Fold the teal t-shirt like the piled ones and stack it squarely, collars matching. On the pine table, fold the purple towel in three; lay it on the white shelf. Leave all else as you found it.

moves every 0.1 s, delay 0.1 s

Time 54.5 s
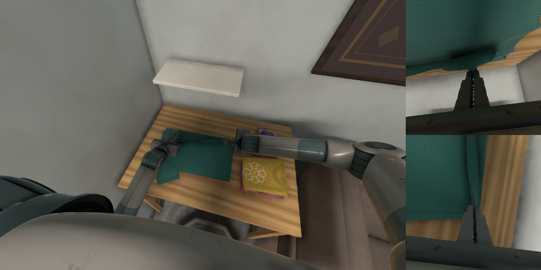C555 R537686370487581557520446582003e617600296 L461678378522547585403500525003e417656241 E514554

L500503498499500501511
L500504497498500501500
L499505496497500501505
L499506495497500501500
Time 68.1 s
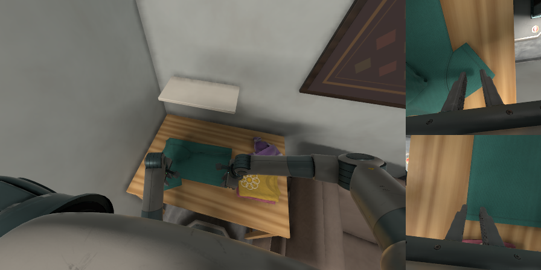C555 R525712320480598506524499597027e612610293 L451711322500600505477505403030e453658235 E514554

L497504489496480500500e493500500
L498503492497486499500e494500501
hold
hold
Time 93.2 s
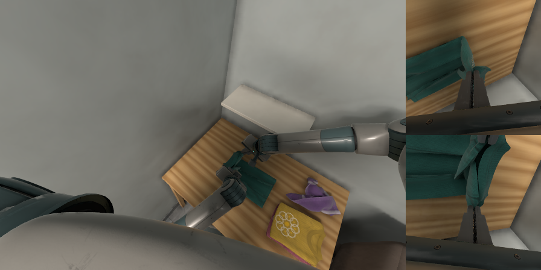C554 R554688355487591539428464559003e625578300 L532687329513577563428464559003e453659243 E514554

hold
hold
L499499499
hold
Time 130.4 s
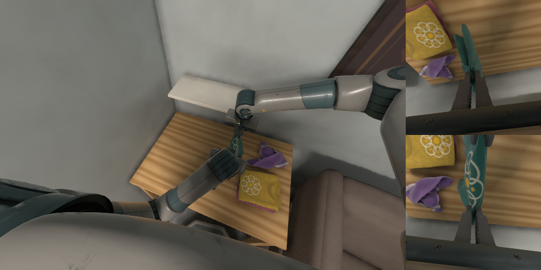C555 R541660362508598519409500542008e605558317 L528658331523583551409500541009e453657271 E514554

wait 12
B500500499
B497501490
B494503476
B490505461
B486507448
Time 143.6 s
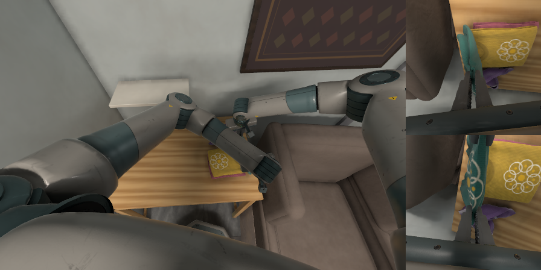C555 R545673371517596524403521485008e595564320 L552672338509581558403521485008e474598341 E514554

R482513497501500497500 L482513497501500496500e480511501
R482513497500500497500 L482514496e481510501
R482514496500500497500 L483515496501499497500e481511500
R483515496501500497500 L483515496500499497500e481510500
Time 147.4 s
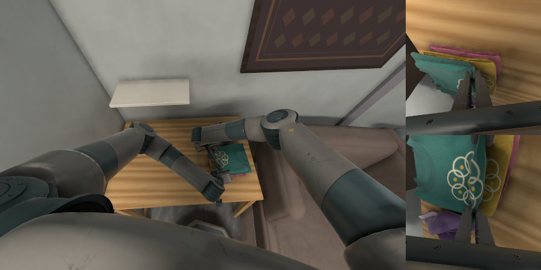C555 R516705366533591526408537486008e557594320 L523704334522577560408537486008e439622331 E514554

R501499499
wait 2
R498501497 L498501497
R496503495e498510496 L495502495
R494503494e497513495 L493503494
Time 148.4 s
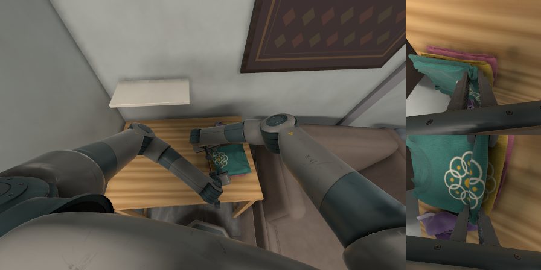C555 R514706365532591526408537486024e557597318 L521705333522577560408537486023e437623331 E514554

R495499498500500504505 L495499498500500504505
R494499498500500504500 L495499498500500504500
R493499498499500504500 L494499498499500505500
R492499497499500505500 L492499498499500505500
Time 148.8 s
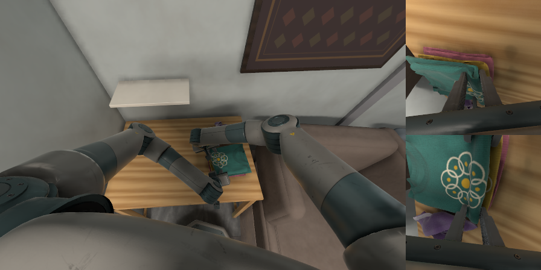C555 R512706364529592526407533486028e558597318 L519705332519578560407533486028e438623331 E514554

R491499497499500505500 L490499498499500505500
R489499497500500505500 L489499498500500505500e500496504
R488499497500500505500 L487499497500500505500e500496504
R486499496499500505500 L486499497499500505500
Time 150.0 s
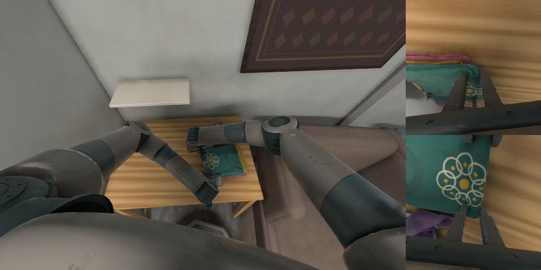C555 R498705362513596523403517485028e558598317 L505704330505582557403517485028e434620333 E514554

R491483498500500505500 L491483498500500505503e500492507
R493478498500500505500 L493478498499500505500e502490508
R494476498499500505500 L494476498499500505500e502489509
R497482498 L497482498
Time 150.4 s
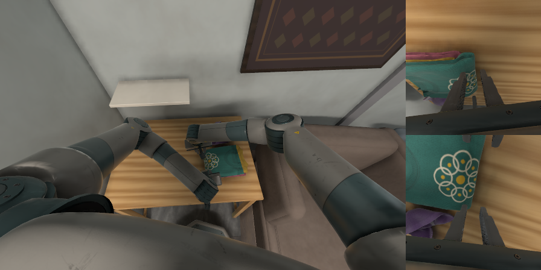C555 R495700362508597523402511485028e561595319 L502698329501583556402511485031e435617335 E514554

hold
R500496498
hold
L500499499
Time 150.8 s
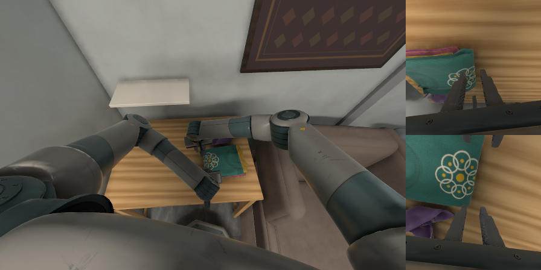C555 R495696362506597522402509485028e562594319 L501695329499583556402509485031e435616336 E514554

hold
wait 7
R512497502500500503503 L512497500500500503500
R523496504500500505504 L523496501500500505500
R533495506499501507500 L532495501499500507500e540499501
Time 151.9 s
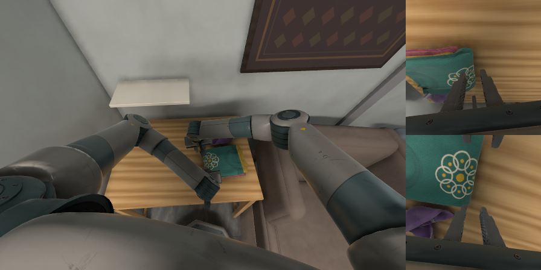C555 R497696362504598521401508485032e567593319 L503695330498583556401508485031e439616336 E514554

R535495506499501508500 L535495501499501507503e542498500
R535495506499501508500 L534496501499501507500e541497499
R532496506499501507503 L532497501499501507500e539498497
R530497506499501507500 L530497502499501507500e539497496
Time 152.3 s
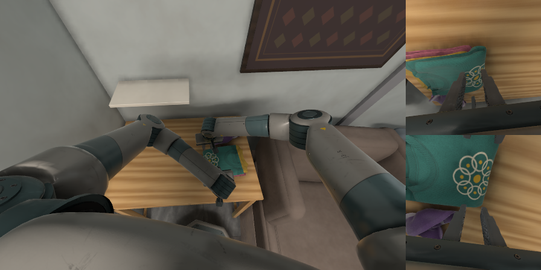C555 R507695364496598520401499486035e580592317 L513694330491583555401499486034e452616335 E514554

R530498506499501507500 L529498502499501507500
R530499506499500507500 L529498502499501507500
R529499505499500506500 L528499501500501506503
R528500506500500506500 L527500501500501506500
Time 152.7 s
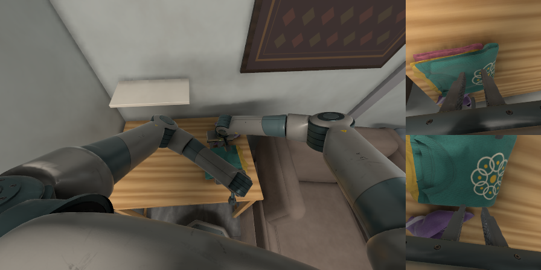C555 R517695367488597519401491487035e592591314 L523694331485583554401490487035e464616333 E514554

R526500505500501506503 L526501501500501505500
R526502505500501505500 L525501501499500505500e530496492
R525502505499501505500 L524502501499500505500
R525503505499501505500 L523502502499501505500
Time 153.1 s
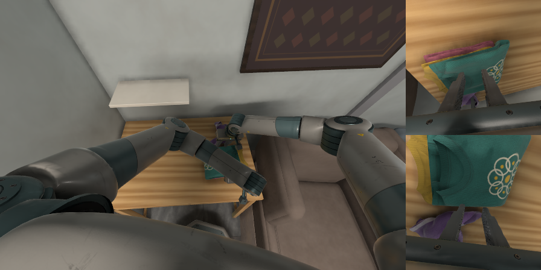C555 R526695369482597519402484487038e600592311 L532694332480582554402484487037e474615330 E514554

R524504505499501505500 L523503501500501505503
R523505505500501505500 L522504501500501505500
R520505504500500505500 L520505500500501504500
R514503503 L513503500
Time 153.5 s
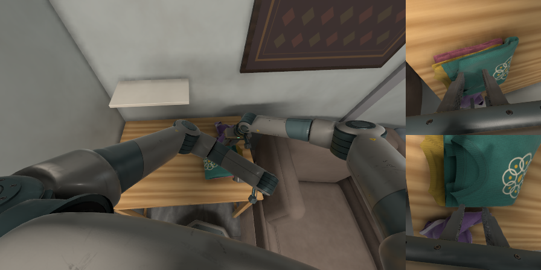C555 R534697371476595518403478488038e606593307 L540696333475581553403478488040e483615326 E514554

R507501501500500502500 L506501500500500501500
hold
hold
L499499499
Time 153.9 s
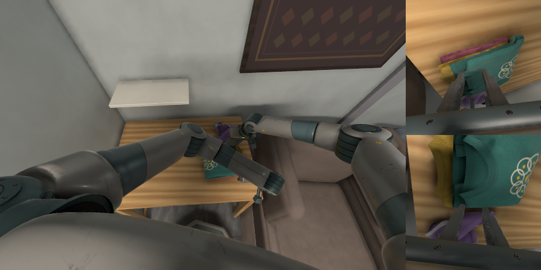C555 R537698372474595518404476488038e607593306 L542697333473580553404476488040e485615325 E514554

hold
hold
hold
R498499499 L498500500
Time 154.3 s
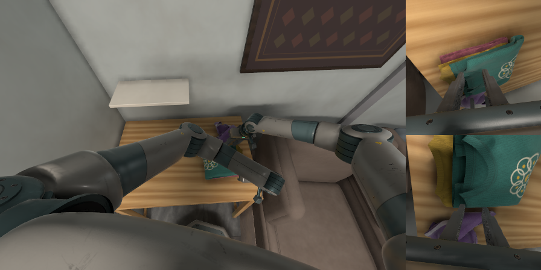C555 R537698372474595518404476488038e607593306 L543697333473580553404476488040e485615324 E514554

hold
hold
L498499499
hold
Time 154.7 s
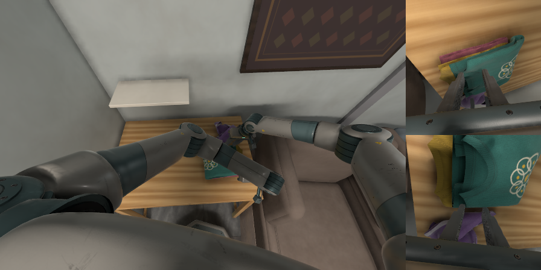C555 R537698372474595518404476488038e607594306 L542697333473580553404476488040e485615324 E514554

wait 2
R499502499500500499500 L499502500
R499505499500500497500 L499506502500500498500
R500509499500500496500 L499510503
R501512499501500495500 L499513504500500497500e496502501
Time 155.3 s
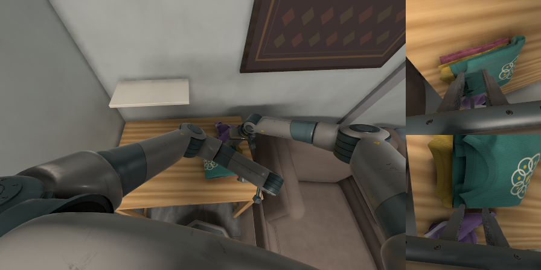C555 R537699372476595518403478488038e606594307 L542699334474581553403477488040e484616324 E514554

R501513499501500495500 L499514504500500496500
R500514498501500495500 L499514504500500496500
R500512499501500495500 L499513503500500496500
R500511498500500495500 L499511503501500497497
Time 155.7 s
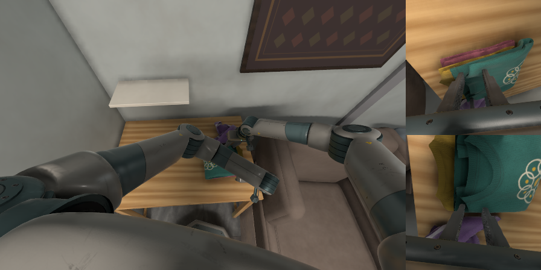C555 R537704372481596519402483488038e603596307 L542703335477582553403481488040e483617324 E514554

L499507502501500498509
R500503499
R500500499
hold
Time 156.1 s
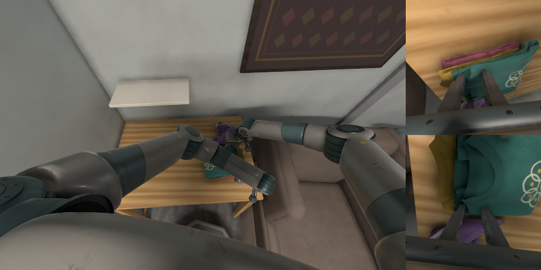C555 R538706372484597519402486488038e601597308 L542705336479581554402483488039e483618324 E514554

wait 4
R501500500 L500501500
R502502500 L502502501
R503502501 L503503501
R504501501 L505503502
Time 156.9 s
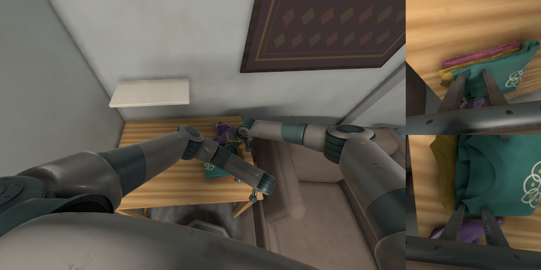C555 R539706372484597519402486488038e601597308 L543705336479581554402483488038e483618324 E514554

R505501502 L505503502
R506501503 L506503503
R506501503 L507503503
R507500503 L507503503
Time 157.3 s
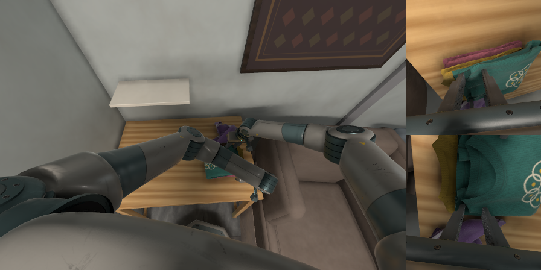C555 R540706373484597519402486488038e602597308 L545705338479581554402483488038e485618323 E514554

R507500503 L507503503
R507501503 L507503503
R506501503 L508503503
R506501503 L508503504
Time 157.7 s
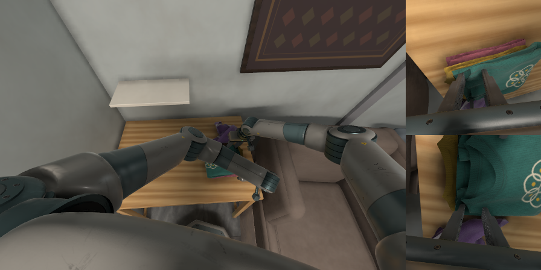C555 R542706374484597518402486488038e602597308 L547705339479581554402483488038e487618323 E514554

R507501504 L509503504
R507501504 L508503504
L506503502
R503500501 L504503501
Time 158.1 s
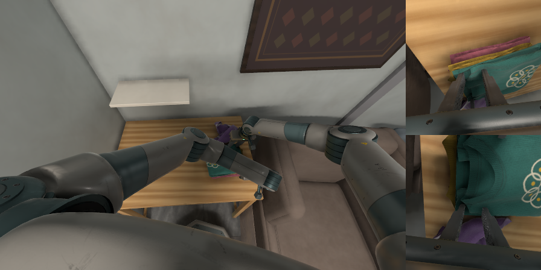C555 R544706375484597518402486488038e602597308 L549705340479581554402483488038e489617322 E514554

hold
hold
hold
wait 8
R500499499501500495500 L499501500500501494500
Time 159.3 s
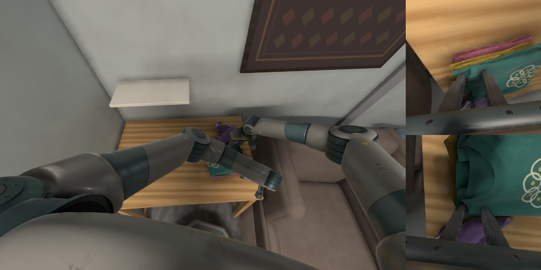C555 R544706375484597519402486488038e603597308 L550705340479581554402483488038e489617321 E514554

R500497499502500490500 L499498500501501488500e478499514
R499495499502500486500 L498495500501500484500
R498494500502500484500 L498493499501500483500
R498494500502500483500 L498493499502500482500
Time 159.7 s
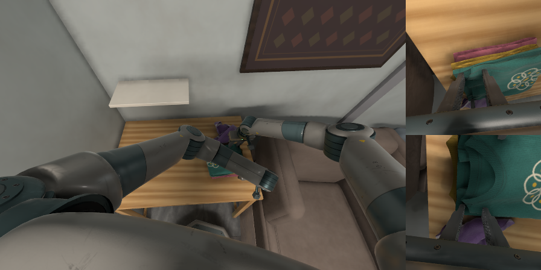C555 R544706375494598520401497488038e598594310 L549705339489583555401495488039e480617325 E514554

R498495499502500484500 L498494498502500483500
R499497499502500489500 L499497499502500487500
hold
R502499500 L502500500
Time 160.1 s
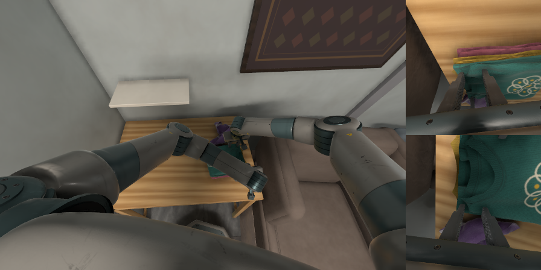C555 R544705375510597522402513488038e592593314 L549703339504582557402513488039e472619328 E514554

R503499500 L503500499
R504499500 L504499500
R504499500 L504499500
R505499500 L505499500
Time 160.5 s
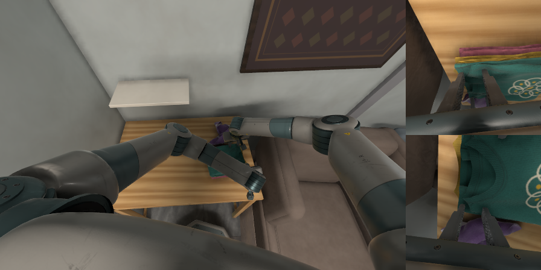C555 R545705375511597522402514488038e592593314 L550704340505582557402514488039e472619328 E514554

R506499500 L506499500
R507499500 L507500500e509496499
R507499500 L508500501e509496499
R508499500 L509499501
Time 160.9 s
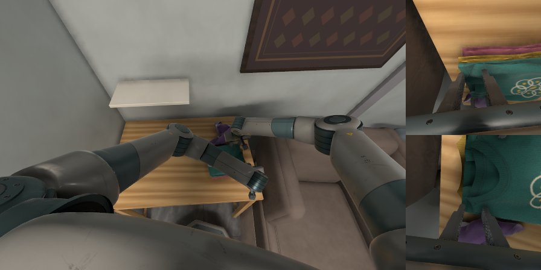C555 R547705375511597522402513488038e594592313 L552704340505582557402514488039e475618327 E514554

R509500501 L510499501
R509499501 L510499501
R509499501 L510500501
R507499500
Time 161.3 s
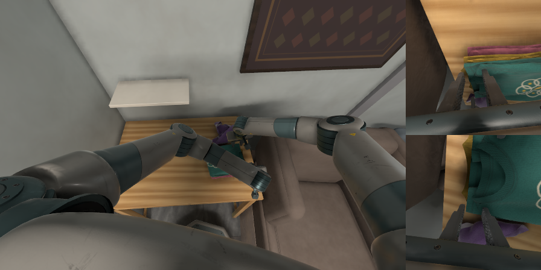C555 R550705376511597522402513488038e595592313 L555704340505582557402514488039e477618326 E514554

hold
hold
hold
L499499499
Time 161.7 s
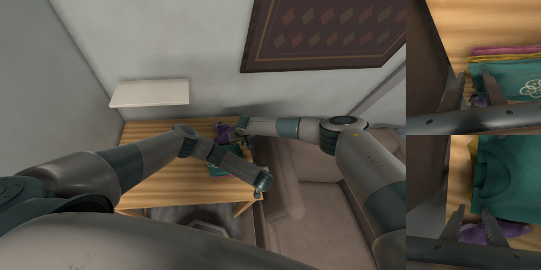C555 R552705376511597522402513488038e596592312 L557704341505582557402514488039e479618325 E514554

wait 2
R498495498 L498494499
R496490497 L496490499
R494489497 L494490499
R491492496 L492493499
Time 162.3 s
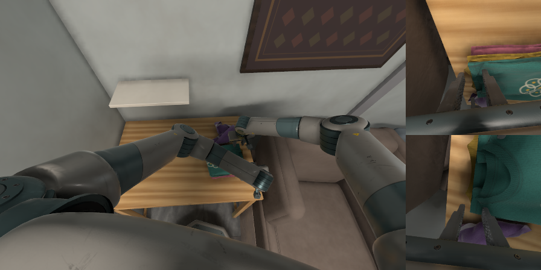C555 R551703376511597523402514488038e597591313 L557702340505582557402514488039e478618326 E514554

R487498494 L488498499
R484503494 L484503499
R488507495 L486506499e491501503
R493508497 L492507499
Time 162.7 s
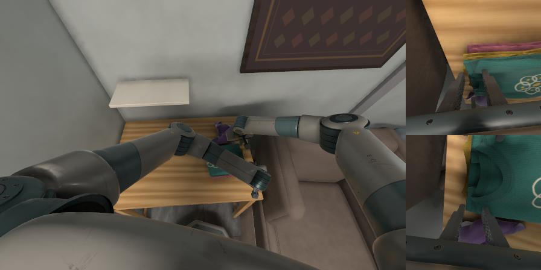C555 R547703374511597523402513488038e594591313 L553702340505582557402514488039e474618328 E514554

R497507498 L497507499
R499505499 L499506499
R500503499 L500504499
R501501499 L501502499
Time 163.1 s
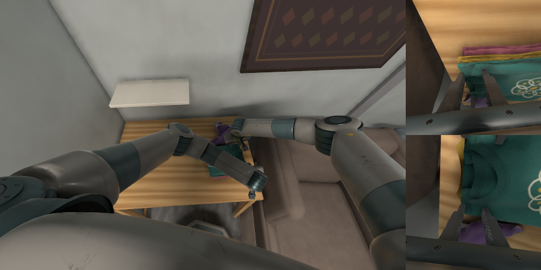C555 R546705374511597522402514488038e593593313 L552704340505582557402514488039e474619327 E514554

R502500499 L502501499
R504500500 L504500499
R505500500 L505500499
R507500500 L507500500
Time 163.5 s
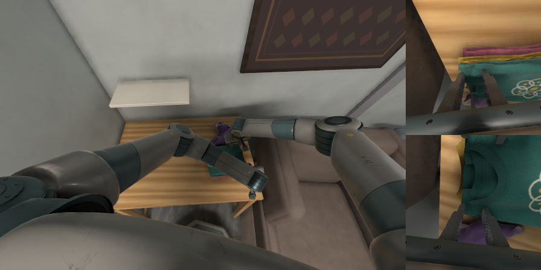C555 R547706374510597522402513488038e594593313 L553705341505582557402514488039e476619327 E514554

R509500500 L508500500
R509500500 L509500500
R507500499
R504500499 L503500499
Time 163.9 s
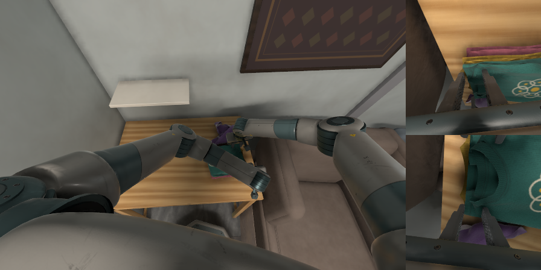C555 R550706375510597522402513488039e596593312 L555705341505582557402514488039e478619326 E514554

hold
hold
hold
hold
hold
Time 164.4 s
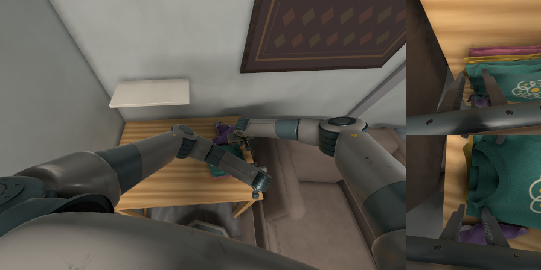C555 R550706374510597522402513488038e596593312 L556705341505582557402514488039e478619326 E514554

hold
R500496499 L500496500
R500491499 L500491500
R500487500 L499487500
R499483500 L499483499e499491508
R498480500499500500500 L498481499498500500500
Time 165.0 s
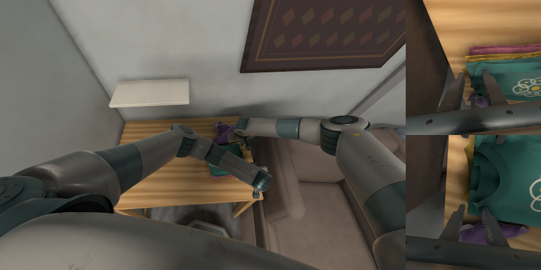C555 R550703374510597523402513488038e597590312 L556702340505582557402514488039e477618327 E514554

R496476500499500501500 L496478499497500500500
R494473502498500501500 L493475499496500500500
R492470504498500502500 L490473497496501499500
R490466506498500502500 L487469496496501499500e485485518
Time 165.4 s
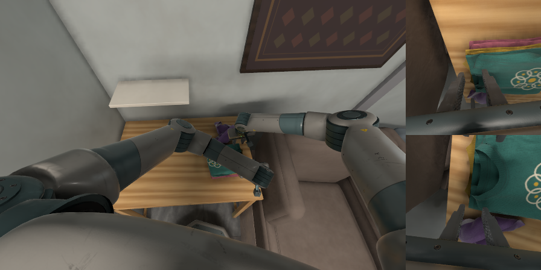C555 R550697375510597522402513488038e599587313 L555696340505584555402514488039e475615330 E514554

R488462508498501502500 L484467496496501500500e483483519
R485459509498501502500 L482464495496501500500e483481519
R484459509498500502500 L482464495496500500500
R488470506 L486473496497500500500
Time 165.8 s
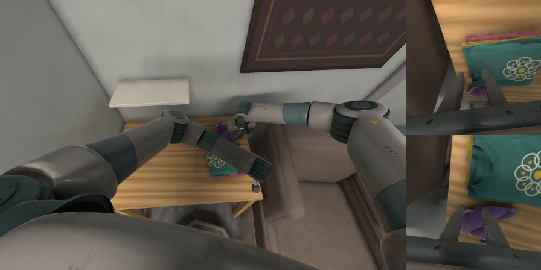C555 R545683378507598519401510488038e599578316 L550684339507586550402514489039e468608337 E514554

R493483503
hold
hold
hold
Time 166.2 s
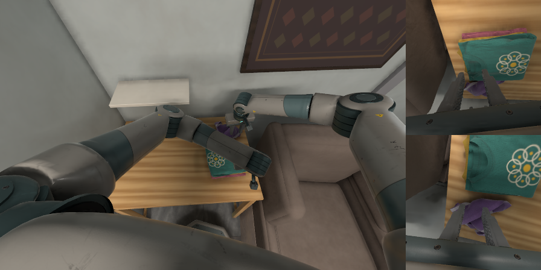C555 R543677379506598518401509488038e598576317 L547679338507587548402514488039e467607339 E514554

hold
R500512496500500503500 L502511500501500504500
R501526493500500506500 L504523501502499508500
R503536490500500509500 L506531501503499512500
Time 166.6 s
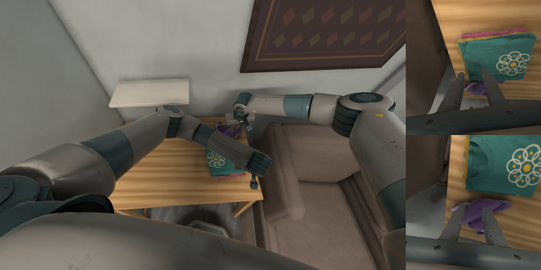C555 R544679379505598518401507488038e599578316 L548681339505587549401512488039e470608337 E514554

R504537490501499510500 L507531501503499513500e534508481
R503534491501499510500 L506529500503500513500e534507481
R502531492501499510500 L504527501503500513500e533507479
R500528494501499510500 L502525500503500513500e532508478
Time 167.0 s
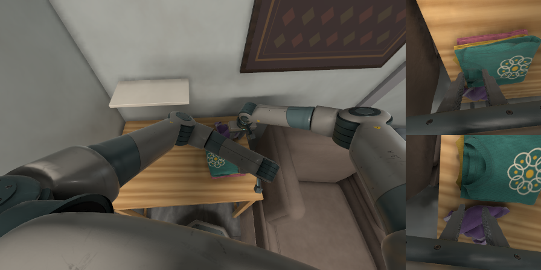C555 R544690376495598518401497487038e602585312 L549690339493586551401499487039e478610332 E514554

R499524496501500509500 L501523500503499512500e530508477
R500522497501500506500 L501520500502499508500
R499520498 L500518499
R499517499500500501500 L499517499
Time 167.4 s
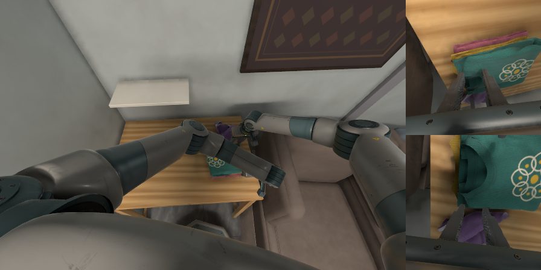C555 R545700375484597519402487487038e605593307 L550699340480582554402485486039e488614324 E514554

R497515499 L498515499
R498512499 L498513500
R499510499 L499510499
L500506499
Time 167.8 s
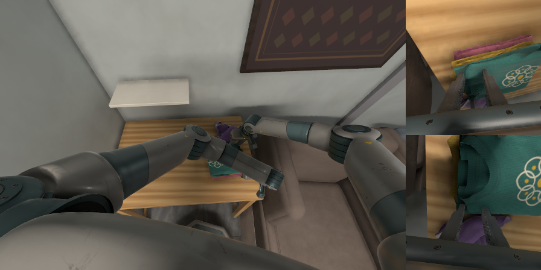C555 R544706375484597519402486487038e603596307 L550705340479582554402484486039e489616321 E514554

R501503499 L501503499
R501503499 L501503499
R502503499 L502503499
R503503499 L503503500
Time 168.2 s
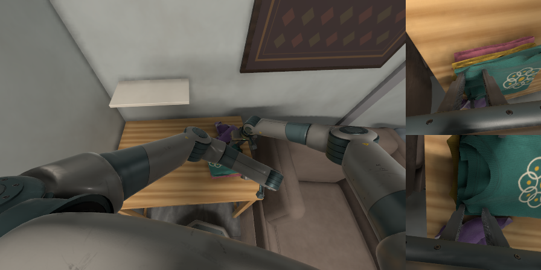C555 R545707376484597519402486487038e603597307 L551705340479582554402485486038e490616321 E514554

R505503499 L504503500
R506503500 L506503500
R508503500 L507503500
R509503500 L508503500
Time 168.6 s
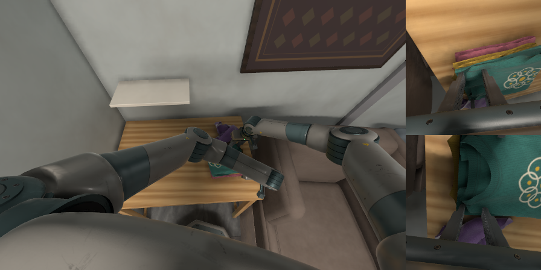C555 R546707376484597519402486487038e604597307 L552705341479582554402485486038e491616321 E514554

R510503500 L508503500
R509503500
hold
L502503500
